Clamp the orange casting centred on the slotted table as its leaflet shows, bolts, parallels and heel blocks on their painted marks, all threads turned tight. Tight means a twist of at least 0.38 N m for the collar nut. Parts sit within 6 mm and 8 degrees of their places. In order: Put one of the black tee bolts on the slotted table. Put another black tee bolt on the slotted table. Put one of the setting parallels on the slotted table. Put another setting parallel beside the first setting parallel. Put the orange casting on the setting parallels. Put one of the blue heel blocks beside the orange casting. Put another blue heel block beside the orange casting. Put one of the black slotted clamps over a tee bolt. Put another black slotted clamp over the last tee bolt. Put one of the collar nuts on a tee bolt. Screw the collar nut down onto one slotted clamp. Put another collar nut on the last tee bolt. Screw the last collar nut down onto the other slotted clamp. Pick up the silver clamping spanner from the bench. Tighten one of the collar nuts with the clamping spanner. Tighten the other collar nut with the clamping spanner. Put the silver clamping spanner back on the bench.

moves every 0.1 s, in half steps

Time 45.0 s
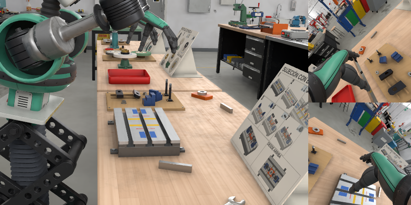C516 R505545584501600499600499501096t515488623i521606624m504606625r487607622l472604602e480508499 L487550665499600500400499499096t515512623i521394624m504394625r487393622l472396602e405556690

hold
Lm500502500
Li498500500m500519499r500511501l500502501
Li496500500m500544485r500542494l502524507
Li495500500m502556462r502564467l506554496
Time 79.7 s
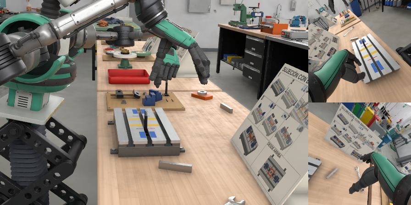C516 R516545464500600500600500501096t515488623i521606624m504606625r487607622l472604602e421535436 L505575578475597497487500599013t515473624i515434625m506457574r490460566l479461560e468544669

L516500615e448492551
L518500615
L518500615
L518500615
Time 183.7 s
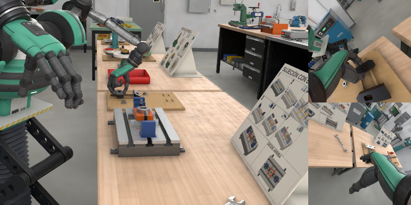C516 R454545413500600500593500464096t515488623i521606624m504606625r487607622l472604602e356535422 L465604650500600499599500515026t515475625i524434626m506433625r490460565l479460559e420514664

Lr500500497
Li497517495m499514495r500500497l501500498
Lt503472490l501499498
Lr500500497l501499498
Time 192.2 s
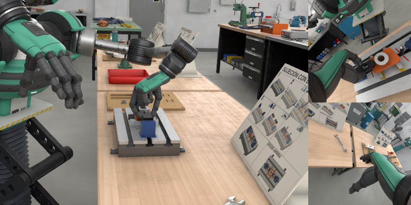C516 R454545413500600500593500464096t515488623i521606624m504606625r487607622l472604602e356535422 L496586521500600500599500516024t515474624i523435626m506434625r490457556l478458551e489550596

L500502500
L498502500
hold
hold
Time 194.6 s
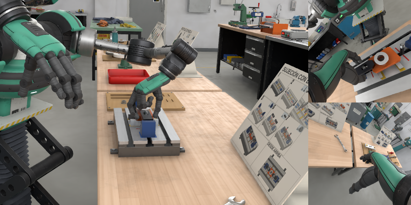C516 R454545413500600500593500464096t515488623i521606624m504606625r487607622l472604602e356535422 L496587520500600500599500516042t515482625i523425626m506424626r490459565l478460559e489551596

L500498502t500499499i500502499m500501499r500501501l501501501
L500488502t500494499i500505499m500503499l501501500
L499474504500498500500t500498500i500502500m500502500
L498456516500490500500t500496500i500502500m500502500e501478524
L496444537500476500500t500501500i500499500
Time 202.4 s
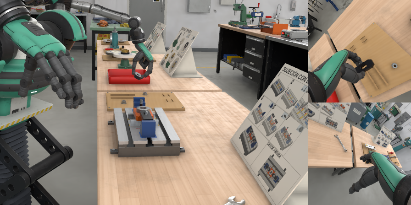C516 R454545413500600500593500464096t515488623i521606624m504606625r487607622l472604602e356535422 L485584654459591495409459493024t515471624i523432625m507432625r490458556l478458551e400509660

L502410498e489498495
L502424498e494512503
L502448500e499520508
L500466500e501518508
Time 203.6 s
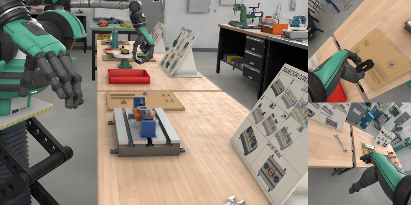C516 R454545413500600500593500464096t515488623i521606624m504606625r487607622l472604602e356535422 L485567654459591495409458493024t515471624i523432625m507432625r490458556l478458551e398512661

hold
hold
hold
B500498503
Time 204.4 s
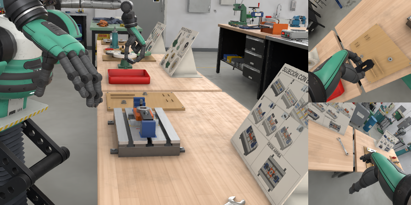C516 R464545414500600500596500473096t515488623i521606624m504606625r487607622l472604602e364535415 L474567657459591491410458485024t515471624i523432625m507432625r490458556l478458551e389512657

B502464568
B503460575
B503459578
B504459578
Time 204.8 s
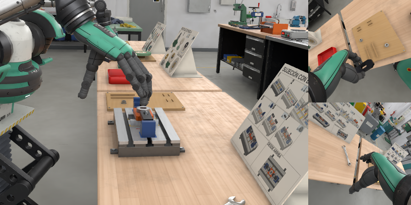C516 R486545418500600500600500493096t515488623i521606624m504606625r487607622l472604602e387535400 L445567658462591483415458466024t515471624i523432625m507432625r490458556l478458551e363512641

B504461575
L502498500 B503465568
B502470558
B501477544
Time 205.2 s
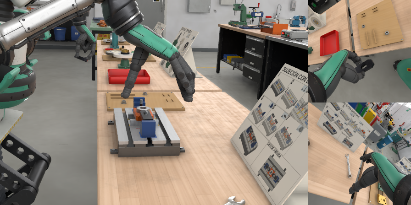C516 R505545426500600500599500511096t515488623i521606624m504606625r487607622l472604602e411535389 L422567654466591476423458452024t515471624i523432625m507432625r490458556l478458551e342512622

B501485529
B500493513
hold
hold
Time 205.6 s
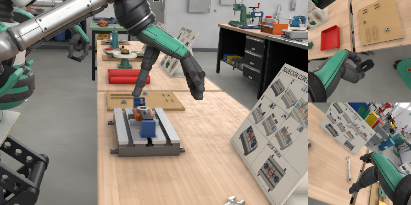C516 R508545428500600500599500515096t515488623i521606624m504606625r487607622l472604602e418535387 L417567653467591475425458449024t515471624i523432625m507432625r490458556l478458551e337512616

hold
hold
hold
L502488498
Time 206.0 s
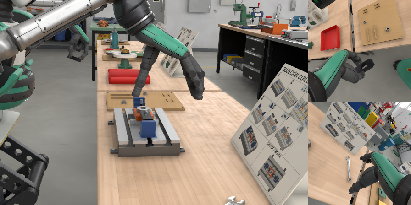C516 R508545428500600500599500515096t515488623i521606624m504606625r487607622l472604602e418535387 L417567653467591475425458449024t515471624i523432625m507432625r490458556l478458551e337512616

L503476496
L514464482502502498500
L530458462501506496500
L549470438503508494500
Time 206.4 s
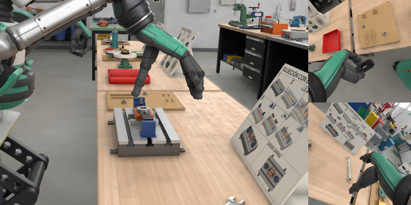C516 R508545428500600500599500515096t515488623i521606624m504606625r487607622l472604602e418535387 L420561650468592476423460450024t515471624i523432625m507432625r490458556l478458551e338511616

L563486420503510492500
L568498411505512489500
L570498411505512489500
L568500411503512490500
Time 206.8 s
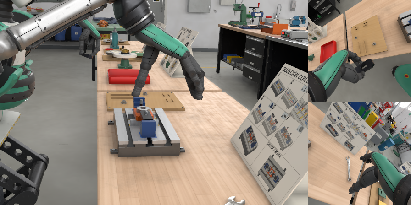C516 R508545428500600500599500515096t515488623i521606624m504606625r487607622l472604602e418535387 L434560631472595483417467456024t515471624i523432625m507432625r490458556l478458551e341511619

L570498411503512490500
L569500409505512489500
L569498409505512489500
L569500409503512490500
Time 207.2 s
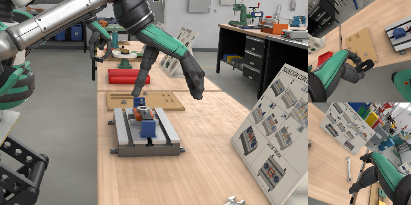C516 R508545428500600500599500515096t515488623i521606624m504606625r487607622l472604602e418535387 L448560613478597488411475462024t515471624i523432625m507432625r490458556l478458551e351511627

L566500413503510490500e585528554
L556500429503510490500
L543498444503508492500
L536498451503508496500
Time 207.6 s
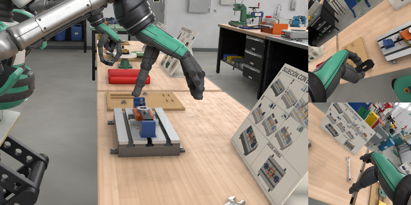C516 R508545428500600500599500515096t515488623i521606624m504606625r487607622l472604602e418535387 L458560599483598491408481467024t515471624i523432625m507432625r490458556l478458551e367517636

L533498454501506496500
L531500460500504496500
L528498464501504494500
L526496465501506496500
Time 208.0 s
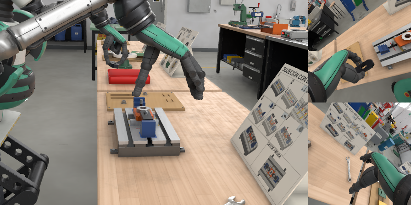C516 R508545428500600500599500515096t515488623i521606624m504606625r487607622l472604602e418535387 L464560592485599493406484469024t515471624i523432625m507432625r490458556l478458551e379521639

L524496463501506496500
L526498465501506496500
L535498455501506494500
L550496435503508490500
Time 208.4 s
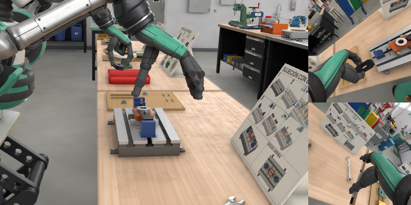C516 R508545428500600500599500515096t515488623i521606624m504606625r487607622l472604602e418535387 L470560584488599495405487473024t515471624i523432625m507432625r490458556l478458551e384506634

L562498414505512489500
L569498405505514489500
L567508407503514490500e591450440
L562522414503512490500e596488460
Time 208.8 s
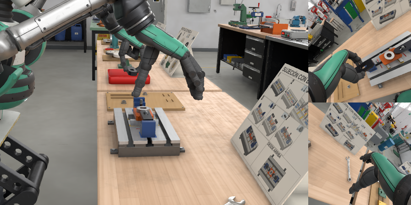C516 R508545427500600500599500515096t515488623i521606624m504606625r487607622l472604602e418535387 L484562566494600499402494481024t515471624i523432625m507432625r490458556l478458551e401490621

L546542432501510490500t503475491i500513497m498513496r500499499e592520481
L531560456e576538499
L515566478e556546511
L505564493500502498500e540548515
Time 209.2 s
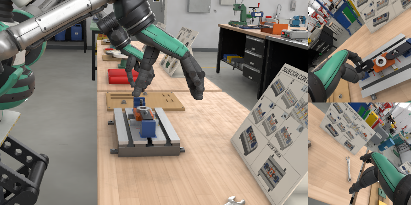C516 R508545428500600500599500515096t515488623i521606624m504606625r487607622l472604602e418535387 L490574558497600500401497484024t516471624i525432625m505432625r490457556l478458551e417495619

L500546500e524540515
L498528500e511520509
L498514500
hold
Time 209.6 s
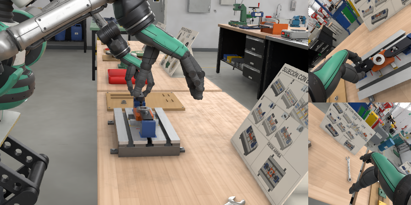C516 R508545428500600500599500515096t515488623i521606624m504606625r487607622l472604602e418535387 L489580558498600500401498484024t516471624i525432625m505432625r490457556l478458551e421501620

hold
L500498500
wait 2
L500498502
L500498504500498498500
L503498506
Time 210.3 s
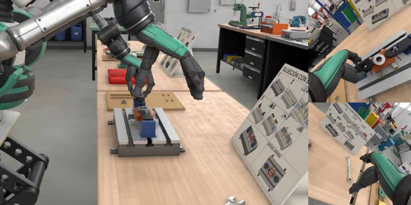C516 R508545428500600500599500515096t515488623i521606624m504606625r487607622l472604602e418535387 L490580559498600500401498484024t516471624i525432625m505432625r490457556l478458551e421501620

L503500506
L503500506
L503500506502498498500
L503498506
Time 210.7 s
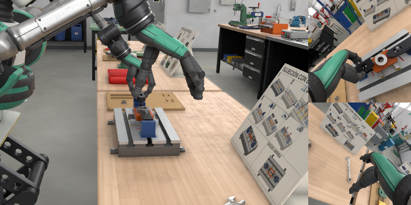C516 R508545428500600500599500515096t515488623i521606624m504606625r487607622l472604602e418535387 L491580560499600500402499483024t516471624i525432625m505432625r490457556l478458551e420501621

L503498506
L503498506
hold
L500498502
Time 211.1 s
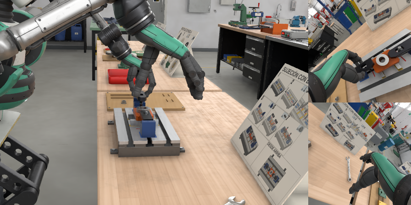C516 R508545428500600500599500515096t515488623i521606624m504606625r487607622l472604602e418535387 L491580561499600501402500483024t516471624i525432625m505432625r490457556l478458551e420501621

hold
L500498500
hold
Lt502475491i498514496
L500498500500498500500
L500502500
L498504500
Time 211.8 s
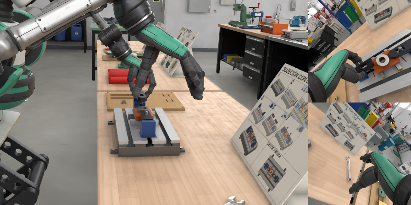C516 R508545428500600500599500515096t515488623i521606624m504606625r487607622l472604602e418535387 L491581561499600501402500482024t516472624i525432625m505432625r490457556l478458551e421501621

L498504500502500500500
L498504500
L500506500
L500508500
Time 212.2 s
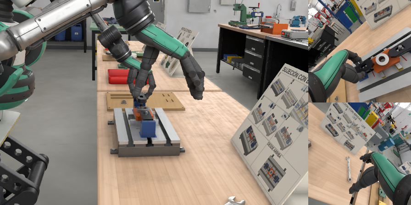C516 R508545428500600500599500515096t515488623i521606624m504606625r487607622l472604602e418535387 L491582561500600502402500482024t516472624i525432625m505432625r490457556l478458551e421501620

L500508500
L498510500
L498510498
L498510498
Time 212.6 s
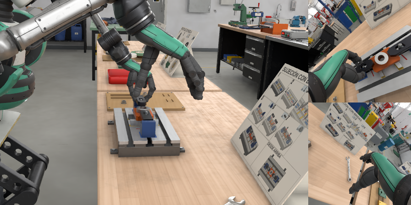C516 R508545428500600500599500515096t515488623i521606624m504606625r487607622l472604602e418535387 L491585561499600502402500482024t516472624i525432625m505432625r490457556l478458551e422502620

L500508500
L500506500
L500504500
L498504500
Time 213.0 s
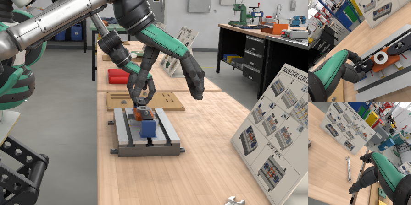C516 R508545428500600500599500515096t515488623i521606624m504606625r487607622l472604602e418535387 L491586561500600502402500482024t516472624i525432625m505432625r490457556l478458551e423503620

Le503514506
L500502500
L500502500e501518512
Le501516510
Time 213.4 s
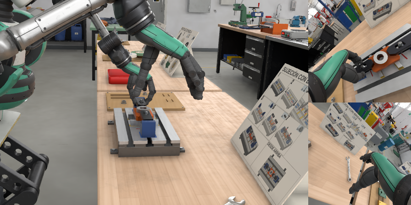C516 R508545428500600500599500515096t515488623i521606624m504606625r487607622l472604602e418535387 L491587561500600502402500482024t516472624i525432625m505432625r490457556l478458551e424505621

hold
hold
Lt501481494i498511497m500509497
Lt500493498i499504499m500503499
Lt500501500i500499500m500499500
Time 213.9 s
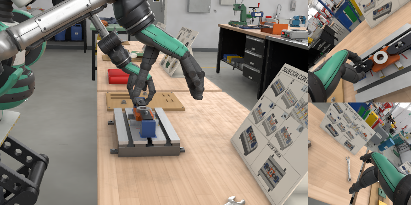C516 R508545428500600500599500515096t515488623i521606624m504606625r487607622l472604602e418535387 L491587561500600502402500482025t515472624i524432625m506432625r490457556l478458551e424506622

Lt500501500
Lt500501500i501498500m500498500
Lt500502500i500498500m500498500
Lt500507500i500494500m500494500r500501501l500501501
L500500500t500508500i499493500m500494500r500501502
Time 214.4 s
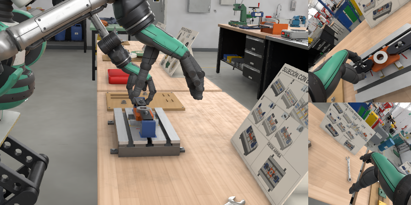C516 R508545428500600500599500515096t515488623i521606624m504606625r487607622l472604602e418535387 L491587561500600502402500482032t515476624i525428625m505428626r490457556l478458551e424506622

Lt500506500i499496500m501496500r500501505l501502505
Lr500501504l501501503
Lr500501507l501501506
hold
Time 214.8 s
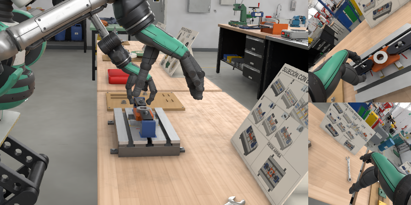C516 R508545428500600500599500515096t515488623i521606624m504606625r487607622l472604602e418535387 L491587561500600502402500482042t515481624i524424625m506424626r490459560l479460555e424506622

Lr500501505l500501504
Lr500500502l500500502
hold
hold
L500490500
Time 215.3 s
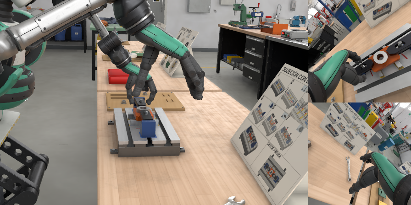C516 R508545428500600500599500515096t515488623i521606624m504606625r487607622l472604602e418535387 L491587561500600502402500482042t515482624i524424625m506424626r490459566l479461559e424506622

L500478500
L500458500
L500446500
L500450500
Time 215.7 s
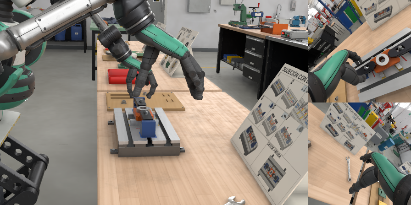C516 R508545428500600500599500515096t515488623i521606624m504606625r487607622l472604602e418535387 L491580561500600501402500482042t515482624i524424625m506424626r490459566l479461559e421504622

L500466500
L500484500
L500494500
hold
